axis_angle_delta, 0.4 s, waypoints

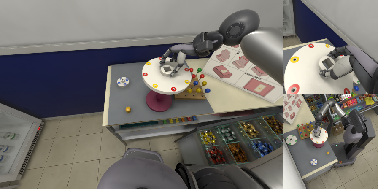R 426 -40 248, -27 32 -91, 76 65 0, 42, tips 12 11 105, 19 65 105, 4 65 105, -8 36 47. Base. Head 9 56. Camera 121 10 512, 55 9 -83, 16 -99 0

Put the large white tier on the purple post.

position: 0.0 0.0 -10.1; rotation: -0.45 -0.20 -0.87 1.0; gripper: 2.7; thumb: 0.3 3.5 -1.0; index: -0.2 -1.8 -0.4; middle: 0.0 -1.7 -0.5; ring: 0.0 0.0 0.0
base: 0.0 0.0 0.0
